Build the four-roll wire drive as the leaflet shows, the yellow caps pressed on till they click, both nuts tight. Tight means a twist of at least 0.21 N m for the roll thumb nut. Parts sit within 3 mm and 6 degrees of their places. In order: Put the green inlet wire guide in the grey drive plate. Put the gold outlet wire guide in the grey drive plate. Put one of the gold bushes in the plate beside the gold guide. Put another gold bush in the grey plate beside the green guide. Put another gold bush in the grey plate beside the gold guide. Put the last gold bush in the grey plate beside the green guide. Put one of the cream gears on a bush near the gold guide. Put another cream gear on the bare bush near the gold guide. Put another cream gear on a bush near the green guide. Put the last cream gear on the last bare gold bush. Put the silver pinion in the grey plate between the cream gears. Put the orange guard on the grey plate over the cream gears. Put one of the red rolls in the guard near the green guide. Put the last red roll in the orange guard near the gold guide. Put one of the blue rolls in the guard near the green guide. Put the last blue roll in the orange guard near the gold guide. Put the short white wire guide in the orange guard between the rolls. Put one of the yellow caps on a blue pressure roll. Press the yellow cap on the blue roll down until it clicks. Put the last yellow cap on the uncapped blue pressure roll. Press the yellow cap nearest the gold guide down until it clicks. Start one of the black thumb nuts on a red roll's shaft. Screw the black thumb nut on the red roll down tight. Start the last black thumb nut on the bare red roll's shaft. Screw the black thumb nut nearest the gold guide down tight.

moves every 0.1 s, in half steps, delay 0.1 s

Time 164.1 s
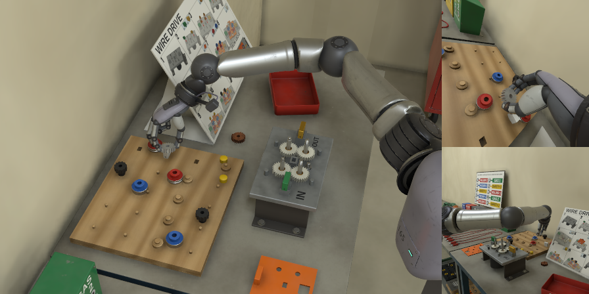C545 R472744500501596473401496484027t513519604i520558605m505558605r492536547e568698521

R614454507518524496500e593576516
R615456510518526496500
R617458511519526494500
R617456511519526494500
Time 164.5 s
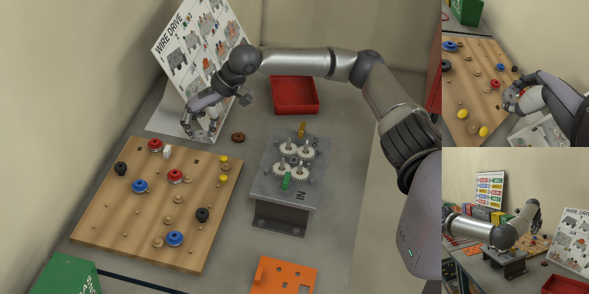C545 R489737501500598482400499496026t513520604i520558605m506558605r492536547e586711525

R613458509518524496500
R610460507518522496500
R595466506515520497500
R575474504513516498500
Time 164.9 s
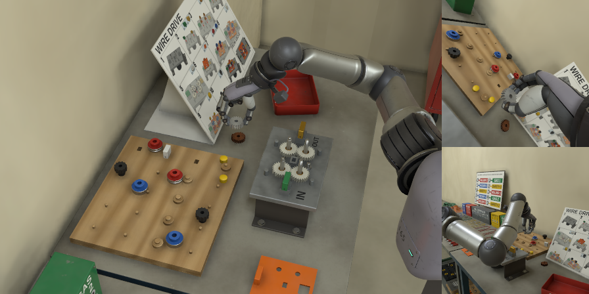C545 R512729504499600494401500514026t513520604i520558605m506558605r492536547e598721523

R546484502
hold
R505498498502500496500
hold
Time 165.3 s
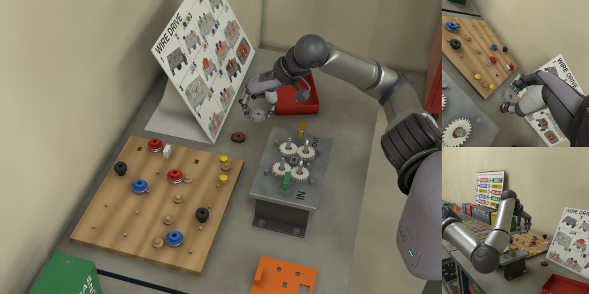C545 R522725505499600500402499521026t513520604i520558605m506558605r492536547e603724522

hold
hold
hold
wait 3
B497503500
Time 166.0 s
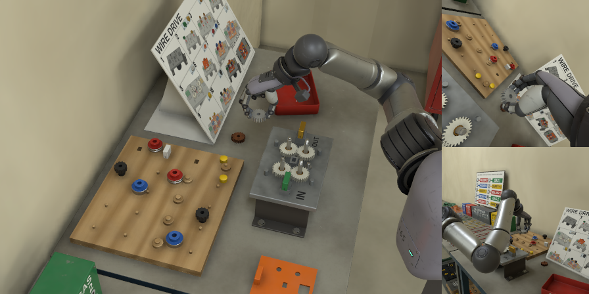C545 R522725505500600500402500521026t513520604i520558605m506558605r492536547e603723522

B489511500
B478522500
R507494492 B468532500
B462538500
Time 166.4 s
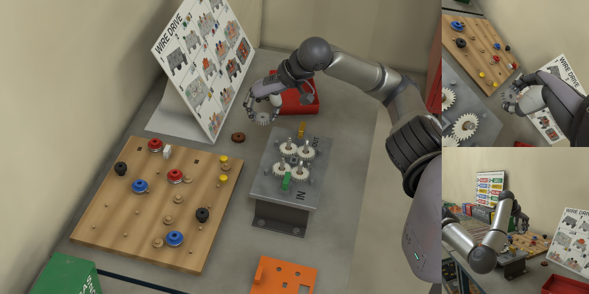C545 R524726503501600500402501521026t513520604i520558605m506558605r492536547e608723518

B461540500
B465536500
B473528500
B484517500
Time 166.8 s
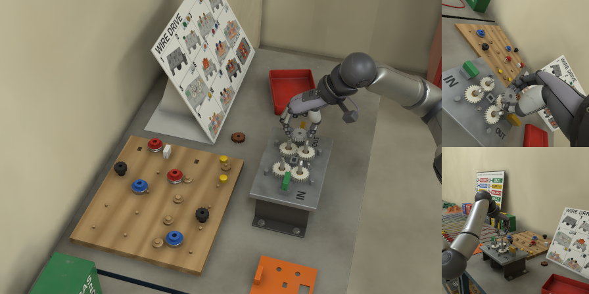C545 R545725487500600500402500521026t513520604i520558605m506558605r492536547e626723505

hold
hold
hold
hold
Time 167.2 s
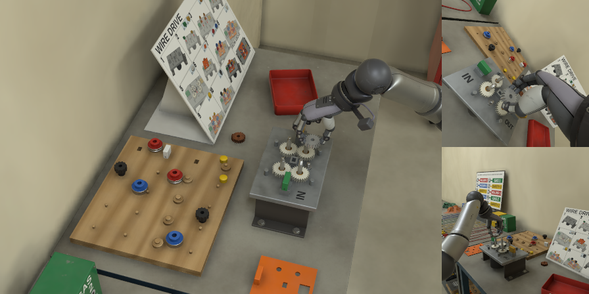C545 R549725484500600500402500521026t513520604i520558605m506558605r492536547e631723501

hold
hold
hold
R498522499
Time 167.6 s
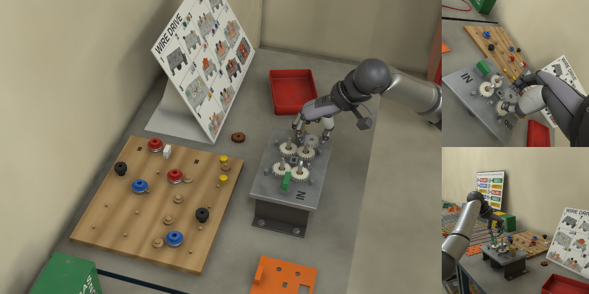C545 R550725484500600500402500521026t513520604i520558605m506558605r492536547e631723501

R501542498
R501554498
R501548498
R499532497
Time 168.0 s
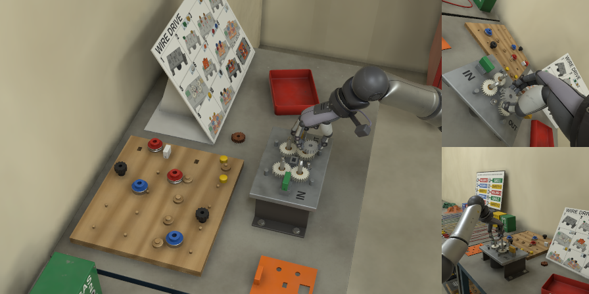C545 R549731484500600500402500521026t513520604i520558605m506558605r492536547e634725500

Rt501510498i499496499m499495498
hold
hold
hold
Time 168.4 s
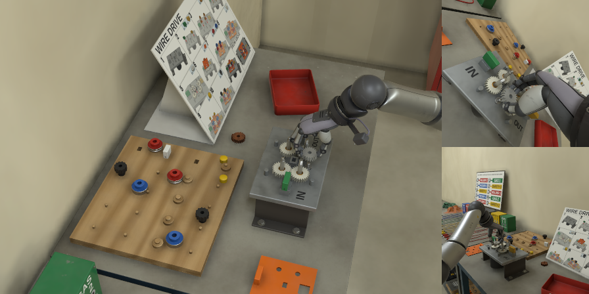C545 R549735484500600500402500521026t513519604i520558605m505558605r492536547e636726499

hold
hold
R501500498500498500500
R501500498499494502500
R501502498499492502500
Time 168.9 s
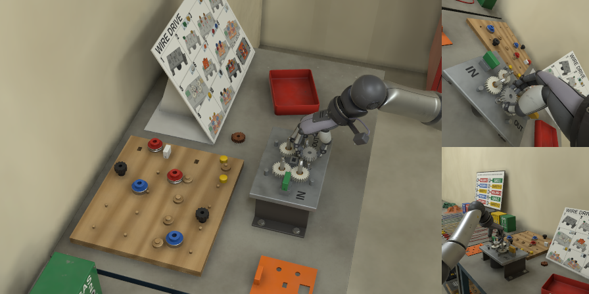C545 R550736484500600500402500520026t513519604i520559605m505558605r492536547e636726499

R501502498499490502500
R501502498500490500500
R500502500500490500500
R498502499499490502500
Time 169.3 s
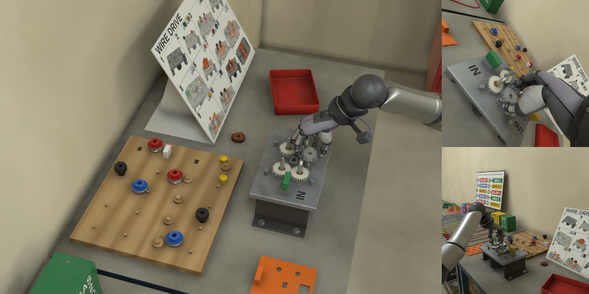C545 R550736484499600500401499515026t513519604i520559605m505558605r492536547e637727498

R499502497499490502500
R501506498499492502500
R501512498500494500500
R501520498500496500500
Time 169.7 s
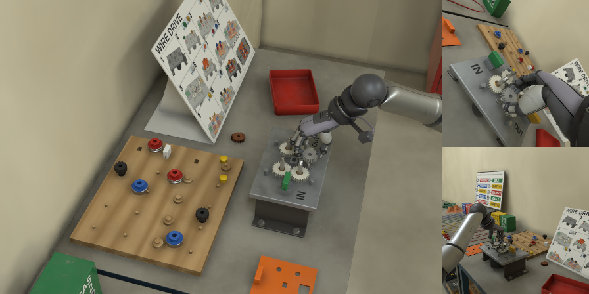C545 R550737484498600499400498509026t513519604i520559605m505558605r492536547e638728498

R499524497
R499520497
R499514497
hold
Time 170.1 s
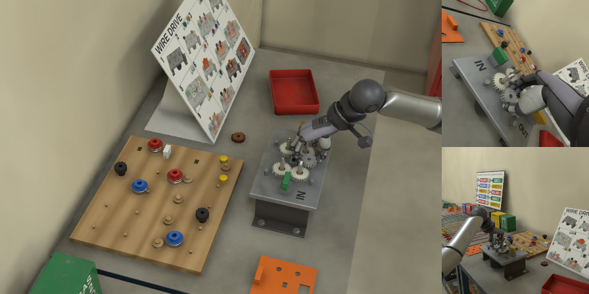C545 R550741484498600499400499508026t513519604i520559605m505558605r492536547e640729497

R498502499
R499500497
R501500498t500510498i500495499
R501500498
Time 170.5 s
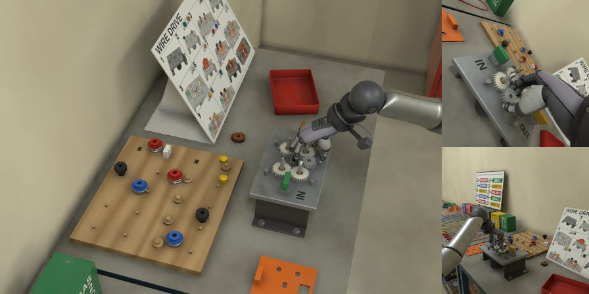C545 R550742484498600499400498508027t513519604i520558605m505558605r492536547e640729497

R500500500
hold
R499500497
R499500497
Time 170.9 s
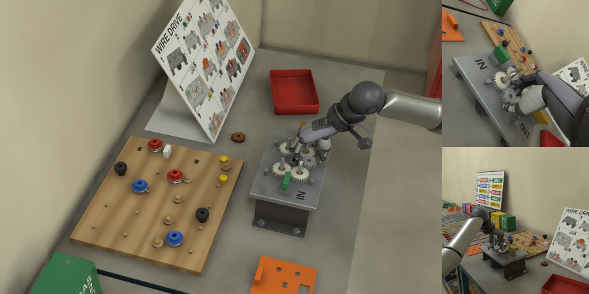C545 R550742484498600499400498508026t513519604i520558605m505558605r492536547e641729496

hold
hold
R499500497t500507499i499496499m500496499
Rt500502500i500499500m500499500
Rt500499500i500501500m500501500
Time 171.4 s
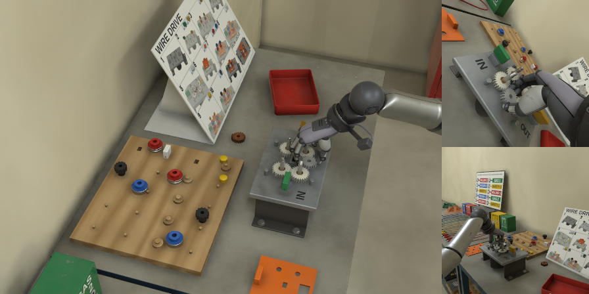C545 R550742484498600499400498508027t513519605i520558605m505558605r492536547e641729496

Rt500498500i500503500m500502500
Rt500497500i500504500m500504500
Rt500497500i500504500m500505500
Rm500505500
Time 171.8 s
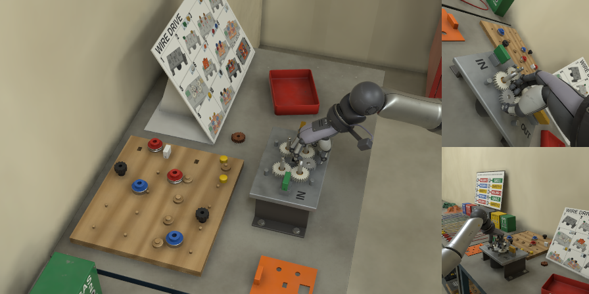C545 R550742484498600499400498508032t512516605i520562606m505559605r492536547e641729496

Rm500506501
Rm500506501
R498496499m500507501
R498476499
R499454497m500508501e477494508
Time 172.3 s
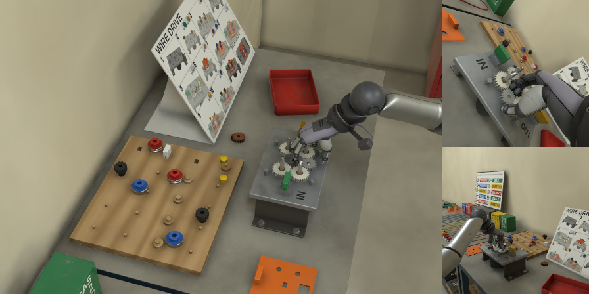C545 R550742484498600499400498508036t512514605i520563606m505562605r492536547e641729496

R498430495i500501500m500502501r500499502e465486515
R495422488t500506500i500495500m501496500r500498509
R486434472500502500500
R475458450501506498500m500494500
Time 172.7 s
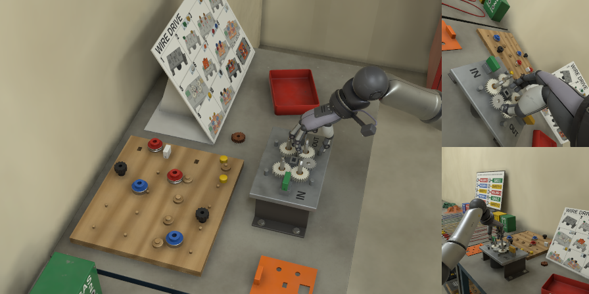C545 R550732483498600499400498508037t512515605i520563606m505566606r492535549e636727499

R460484422501508498500m500495500
R450500403501510498500t500505499i499497499m500498499r500500499
R443512390500512500500t500500499i499500500m500498500r500499500
R442520385500512500500t500499500r500499500
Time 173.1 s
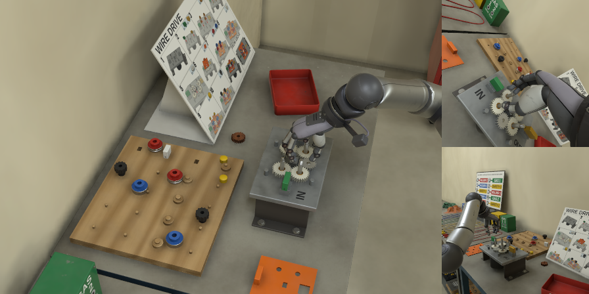C545 R542727470499600499401499513024t512522604i520557605m505560605r492534555e625719503

R442528385500512500500i500501500r500500501
R442536385500512500500m500499500
R443544387500512500500
R445552391500510500500
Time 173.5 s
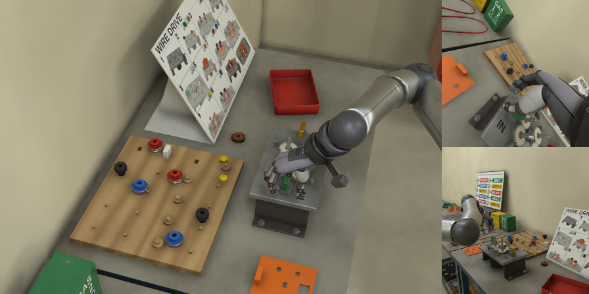C545 R532733449500600500402500520026t512520605i520558605m505559605r492534556e606703503

R448560395500510500500
R449564400499510502500
R455570410499510502500
R464574428
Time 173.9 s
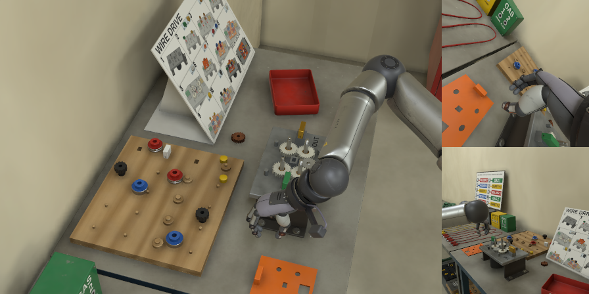C545 R522744431500600501404500527026t512520605i520558605m505559605r492534556e584691493

R477568454498504499500
R490556476
R499534493
R501516498499500502500
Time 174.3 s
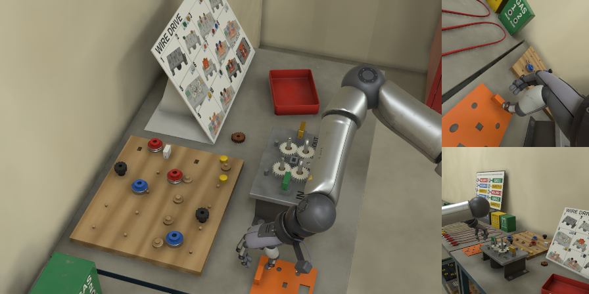C545 R518755423501600500404501529026t512520605i520558605m505559605r492534556e572690483

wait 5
R503498499
hold
hold
hold
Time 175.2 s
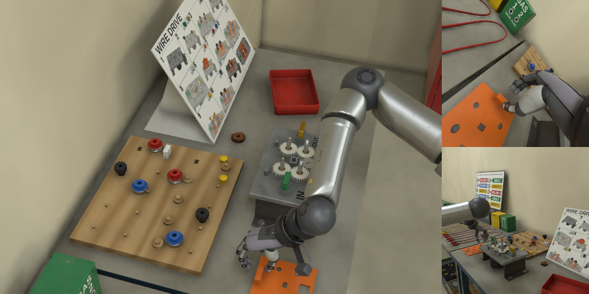C545 R519757424500600500404500529026t512520605i520558605m505559605r492534556e572690483

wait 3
R502516501t500502500m500499500
R501534503t501508499i500498500m500496499r500500499
R502544501t500502500i501500500m500499500
R500538500t501507499i500497500m500496499e493518496
